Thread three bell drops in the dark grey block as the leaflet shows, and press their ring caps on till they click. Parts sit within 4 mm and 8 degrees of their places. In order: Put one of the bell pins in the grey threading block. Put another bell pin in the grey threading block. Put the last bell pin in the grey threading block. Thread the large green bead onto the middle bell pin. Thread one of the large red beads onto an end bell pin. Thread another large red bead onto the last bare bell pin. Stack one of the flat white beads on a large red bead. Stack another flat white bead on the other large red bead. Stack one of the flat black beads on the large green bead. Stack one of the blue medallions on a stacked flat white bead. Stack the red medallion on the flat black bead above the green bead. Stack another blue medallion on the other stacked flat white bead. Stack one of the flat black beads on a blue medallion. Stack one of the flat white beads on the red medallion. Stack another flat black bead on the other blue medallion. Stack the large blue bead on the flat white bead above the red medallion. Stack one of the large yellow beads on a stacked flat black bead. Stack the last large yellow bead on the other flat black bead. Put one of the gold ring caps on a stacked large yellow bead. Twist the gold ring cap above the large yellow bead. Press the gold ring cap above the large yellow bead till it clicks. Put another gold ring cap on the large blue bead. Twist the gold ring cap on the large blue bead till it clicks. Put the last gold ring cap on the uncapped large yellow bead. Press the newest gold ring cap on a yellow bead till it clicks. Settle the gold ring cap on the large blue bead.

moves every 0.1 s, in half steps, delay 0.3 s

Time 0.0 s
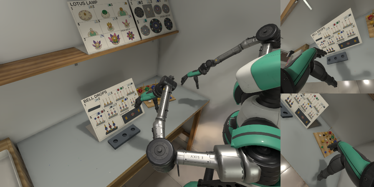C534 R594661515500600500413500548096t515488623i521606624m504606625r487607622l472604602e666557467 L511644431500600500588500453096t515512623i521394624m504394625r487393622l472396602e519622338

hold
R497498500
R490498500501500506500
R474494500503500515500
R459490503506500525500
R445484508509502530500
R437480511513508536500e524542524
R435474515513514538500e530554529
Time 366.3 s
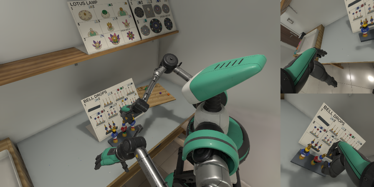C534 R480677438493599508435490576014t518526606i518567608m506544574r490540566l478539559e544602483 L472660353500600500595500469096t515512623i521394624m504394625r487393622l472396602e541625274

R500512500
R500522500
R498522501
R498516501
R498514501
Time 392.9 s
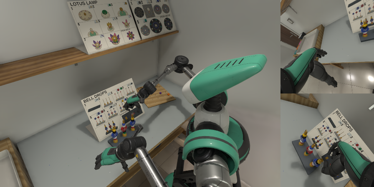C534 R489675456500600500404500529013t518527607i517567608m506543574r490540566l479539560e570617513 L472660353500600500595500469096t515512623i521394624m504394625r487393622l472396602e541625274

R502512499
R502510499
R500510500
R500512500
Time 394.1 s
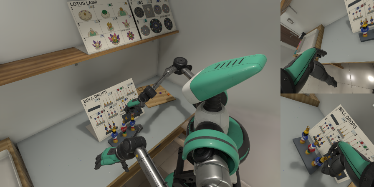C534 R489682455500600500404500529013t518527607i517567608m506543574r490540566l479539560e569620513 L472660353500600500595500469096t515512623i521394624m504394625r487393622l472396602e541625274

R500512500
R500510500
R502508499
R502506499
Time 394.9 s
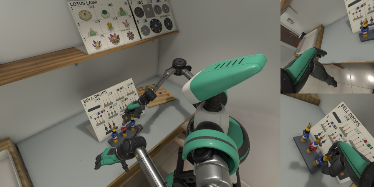C534 R489687455500600500404500529013t518527607i517567608m506543574r490540566l479539560e568622513 L472660353500600500595500469096t515512623i521394624m504394625r487393622l472396602e541625274

hold
Ri500495500
Rt500503500i500495500
Ri500495500
Rt500502500i501495500
Rt500503500i501495500
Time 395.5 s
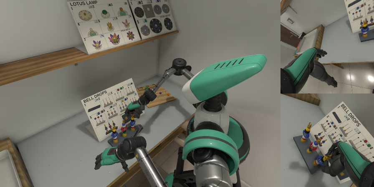C534 R489687455500600500404500529007t518530607i518562608m506543574r490540566l479539560e568622513 L472660353500600500595500469096t515512623i521394624m504394625r487393622l472396602e541625274

Rt500500499i500498499
Rt500502498i500497497m500500497r500500498l500501498
Rr500500497l501500497
Rt501505498i501496498m500500497l501500497
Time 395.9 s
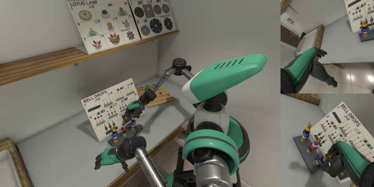C534 R489686455500600500404500529003t517532607i519558609m506543574r490540566l479539560e568622513 L472660353500600500595500469096t515512623i521394624m504394625r487393622l472396602e541625274

Rm500500497r500500497l501501497
Rm500500497r500500497l500500498
Rt500503499i501495498m500500497l500500498
Rm500500497r500500497l500500498
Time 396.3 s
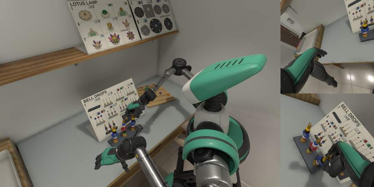C534 R489686455500600500404500529002t518533606i518557607m506544571r490540563l479539557e568622513 L472660353500600500595500469096t515512623i521394624m504394625r487393622l472396602e541625274

R500500500500496500500
R500500500500488500500m500500497r500501498l500501498
R500500500500478500500
R500500500500468500500
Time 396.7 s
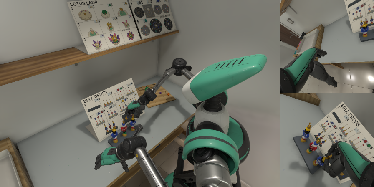C534 R489686455500600500404500529002t518534606i519557608m506544568r490540560l479540554e568622513 L472660353500600500595500469096t515512623i521394624m504394625r487393622l472396602e541625274

R500500500500464500500m500501499r499501499l500501499
R500500500500462500500m500501499
R499500498500460500500t500504498i500494497m500501499r500501498l500501499e519496507
R497500500501460502500m500501499
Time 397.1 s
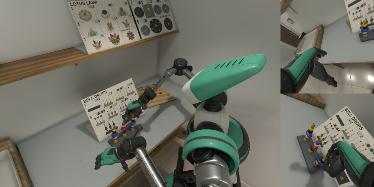C534 R489686455500600500401500514002t518534606i519557608m507544565r491541558l479541553e571622514 L472660353500600500595500469096t515512623i521394624m504394625r487393622l472396602e541625274

R500500500501460502500i501494497r500501499
R500500500500462500500m500500499
R498500501500462500500
R500500500500460500500
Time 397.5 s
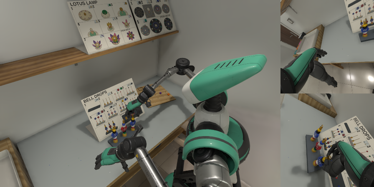C534 R489686454500600500401500486002t518534606i518557608m506545564r490542557l478542551e575622516 L472660353500600500595500469096t515512623i521394624m504394625r487393622l472396602e541625274

R500500500500460500500
R500500500500460500500
R500500500500462500500
R497500500500466500500
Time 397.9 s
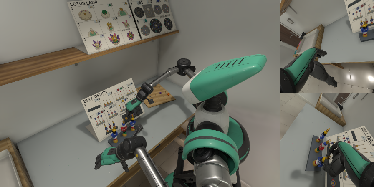C534 R489686454500600500409500458002t518534606i518557608m507545563r490542556l478542551e577624517 L472660353500600500595500469096t515512623i521394624m504394625r487393622l472396602e541625274

R497500500500472500500
R500500500500480500500
R502502499500490500500
R500500500
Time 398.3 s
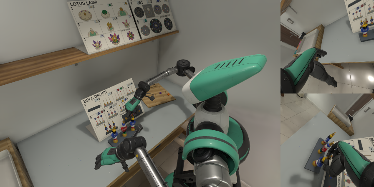C534 R489686454500600500424500435002t518534606i518557608m507545563r490542556l478542551e576626517 L472660353500600500595500469096t515512623i521394624m504394625r487393622l472396602e541625274

hold
hold
hold
R500500500500506500500
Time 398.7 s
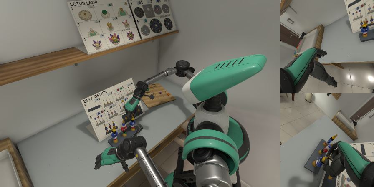C534 R489686454500600500430500429002t518534606i518557608m507545563r490542556l478542551e575627517 L472660353500600500595500469096t515512623i521394624m504394625r487393622l472396602e541625274

R503500500500514500500
R503500500500522500500e504484499
R500500500500530500500
R500500500500534500500
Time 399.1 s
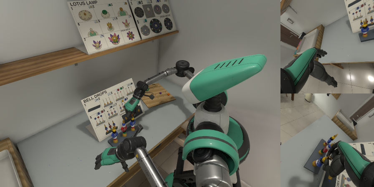C534 R489686454500600500429500430002t518534606i518557608m507545563r490542556l478542551e575627517 L472660353500600500595500469096t515512623i521394624m504394625r487393622l472396602e541625274

R500500500500536500500
R501500502500536500500
R503500500500536500500
R503500500500536500500
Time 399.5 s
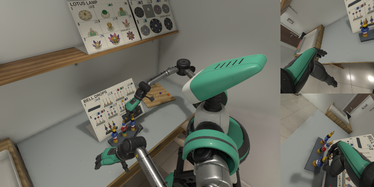C534 R489686454500600500416500445002t518534606i518557608m507545563r490542556l478542551e576624517 L472660353500600500595500469096t515512623i521394624m504394625r487393622l472396602e541625274

R502500499500536500500
R500500500500536500500
R500500500500536500500e488488495
R500500500500536500500
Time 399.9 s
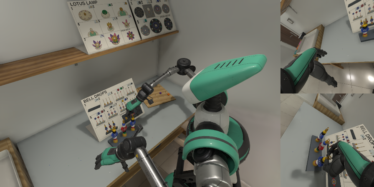C534 R489686455500600500405500469002t518534606i518557608m507545563r490542556l478542551e576623517 L472660353500600500595500469096t515512623i521394624m504394625r487393622l472396602e541625274

R502500499500536500500
R502500499500536500500
R501500502500536500500
R501500502500534500500
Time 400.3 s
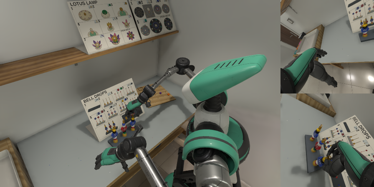C534 R489686455500600500400500495002t518534606i518557608m507545563r490542556l478542551e574621515 L472660353500600500595500469096t515512623i521394624m504394625r487393622l472396602e541625274

R502500499500528500500
R502500499500520500500
R500500500500514500500
hold
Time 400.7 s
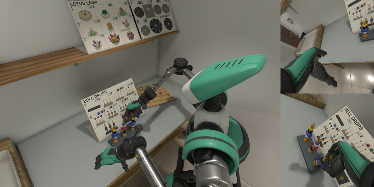C534 R489686455500600500402500521002t518534606i518557608m507545563r490542556l478542551e569621514 L472660353500600500595500469096t515512623i521394624m504394625r487393622l472396602e541625274

hold
Rt501503499i501495498
Rt500501499i500498499
Rt500499500i500501500
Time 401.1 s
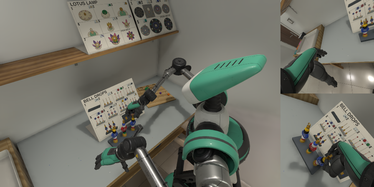C534 R489686455500600500405500532002t518534606i518557608m507545563r490542556l478542551e567621512 L472660353500600500595500469096t515512623i521394624m504394625r487393622l472396602e541625274

Rt500498500
Rt500497501i500502500
Rt500497501i500503500
Rt500494501i499507500m500499502r500499501l500499501
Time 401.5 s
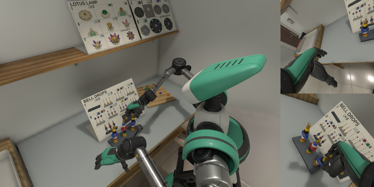C534 R489686455500600500405500531003t518533606i518558608m507545563r490542556l478542551e567621512 L472660353500600500595500469096t515512623i521394624m504394625r487393622l472396602e541625274

Rt499496499i499507499m500499505r500499504l500500503
Rm500498507l501498505
Rm500499507r500499507l500499503
R500498500i500501500m500500506l501498504
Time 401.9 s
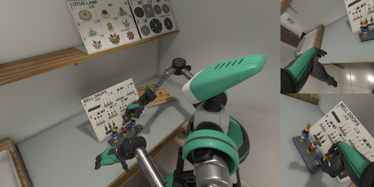C534 R489686455500600500405500531009t518529607i518562608m507545563r490542557l478542552e567621512 L472660353500600500595500469096t515512623i521394624m504394625r487393622l472396602e541625274

R500484500m500500502r500499504e500484497
R502470499m500500503r500500502l501499503e506484498
R504460499m500500502e510482499
R509460498501500502500r500500501e511488504
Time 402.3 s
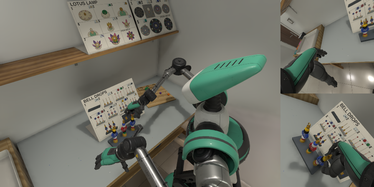C534 R489686455500600500405500531013t517527606i517567607m507543571r490540564l478540556e567621512 L472660353500600500595500469096t515512623i521394624m504394625r487393622l472396602e541625274

R517470495504500507500l500500501e514490504
R526482493503500513500
R524494495503500513500
R519496497502500509500
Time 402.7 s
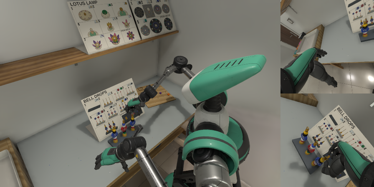C534 R490679455499600501405499531013t517527606i517567607m507543574r490540566l479539559e569617512 L472660353500600500595500469096t515512623i521394624m504394625r487393622l472396602e541625274

R509498498501500504500
R504500499
hold
R500500500
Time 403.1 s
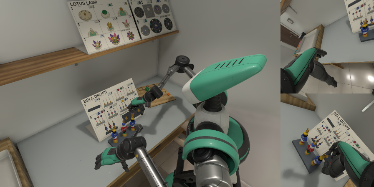C534 R494677454491600503405490531013t517527606i517567607m507543574r490540566l479539560e572617514 L472660353500600500595500469096t515512623i521394624m504394625r487393622l472396602e541625274

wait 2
R501510502
R501522502
R501524502
R501518502
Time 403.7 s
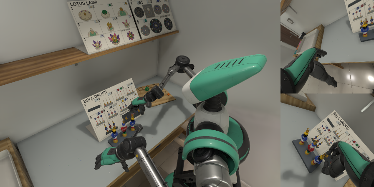C534 R495677454490599503406490531013t517527606i517567607m507543574r490540566l479539560e572617514 L472660353500600500595500469096t515512623i521394624m504394625r487393622l472396602e541625274

R500512500
R498510501
hold
R501506502502500499500
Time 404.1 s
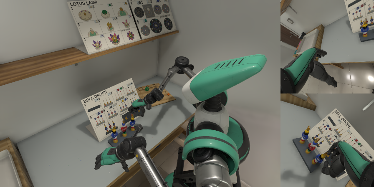C534 R495681454490599503406490531013t517527606i517567607m507543574r490540566l479539560e572619514 L472660353500600500595500469096t515512623i521394624m504394625r487393622l472396602e541625274

Ri499500501
Ri499500502
hold
R500510500i499501502
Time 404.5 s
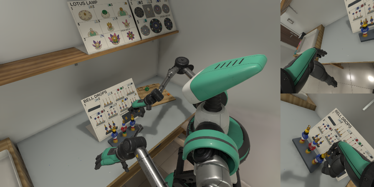C534 R495682454490599503406489531013t517527606i518567607m507543574r490540566l479539560e572620514 L472660353500600500595500469096t515512623i521394624m504394625r487393622l472396602e541625274

R500514500
R498518501
R498522501
R500524503i499501503
R500520503
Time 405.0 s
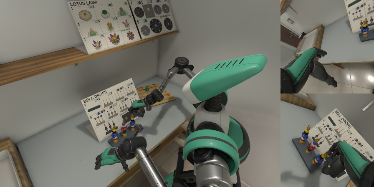C534 R494682454489599504406488531013t517527606i517566607m507543574r490540566l479539560e571620514 L472660353500600500595500469096t515512623i521394624m504394625r487393622l472396602e541625274

R501522502
hold
hold
R503518500
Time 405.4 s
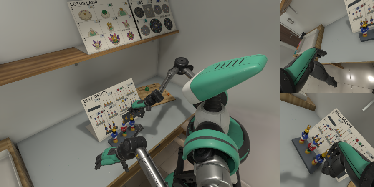C534 R494683454488599504406487531013t517527606i517567608m507543574r490540566l479539560e571621514 L472660353500600500595500469096t515512623i521394624m504394625r487393622l472396602e541625274

R506506500
R506492500e502490499
R504480499i500499501e506484498
R502470499e506480498
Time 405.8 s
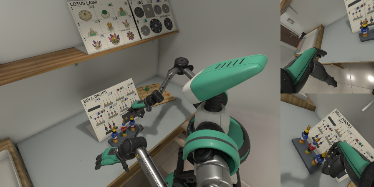C534 R494683454488599504406487531014t517527606i517568608m507543574r490540566l479539560e571621514 L473660353500600500595500469096t515512623i521394624m504394625r487393622l472396602e541625274

R502478499i500499498e504486499
Re501498502
hold
R501500502
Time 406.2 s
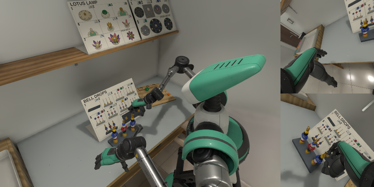C534 R495679454490599504406489531013t517527606i517567609m507543574r490540566l479539560e572618514 L472660353500600500595500469096t515512623i521394624m504394625r487393622l472396602e541625274

R501502502
R493494504499500496500
R484490503498498494500
R478486506496496490500
